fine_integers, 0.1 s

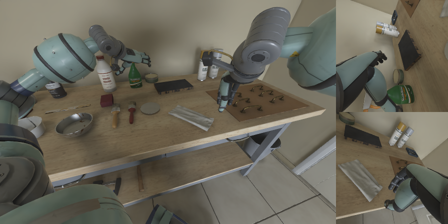R 489 50 144, 0 0 -100, 99 17 0, 27, tips 15 25 124, 21 68 125, 4 68 125, -12 68 122. L 557 485 167, 35 53 -77, -89 46 -9, 96, tips 15 36 106, 21 -130 107, 4 -130 108, -13 -131 105. Camera 122 43 364, 69 39 -61, 49 -87 -1
48941,5017,14450,-20219,-24017,26,2734,1508,2532,12419,2111,6755,12500,409,6776,12548,-1231,6827,12186,55744,48475,16698,-13270,21032,3693,9600,1476,3623,10602,2122,-12960,10681,392,-13041,10839,-1302,-13056,10460

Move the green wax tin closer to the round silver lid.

48942,5014,14417,-20220,-24017,26,2740,1505,2543,12419,2113,6761,12499,406,6770,12551,-1229,6844,12191,55784,48429,16646,-13266,21037,3695,9600,1482,3588,10667,2136,-12913,10748,399,-13056,10832,-1296,-13071,10451
